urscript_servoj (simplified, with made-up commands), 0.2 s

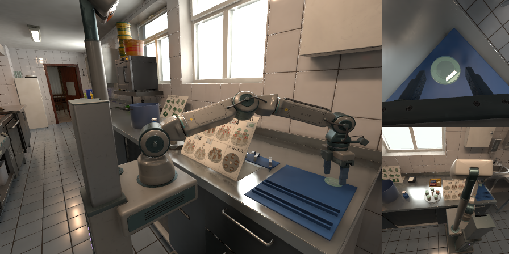R joints 25 68 -40 46 39 70 -14, 615 -454 41, 6 -5 -100, -64 -77 0, 71. Torso joints 563. Base. Camera -233 -610 429, 59 76 -25, 78 -62 -3
servoj([0.4426, 1.1945, -0.6920, 0.8041, 0.6835, 1.2299, -0.2512])
rq_move(90)
set_torso([0.563])
set_base([0.000, 0.000, 0.0000])

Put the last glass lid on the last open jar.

servoj([0.4409, 1.2063, -0.6849, 0.8156, 0.6862, 1.2058, -0.2549])
set_base([0.000, 0.000, -0.0003])
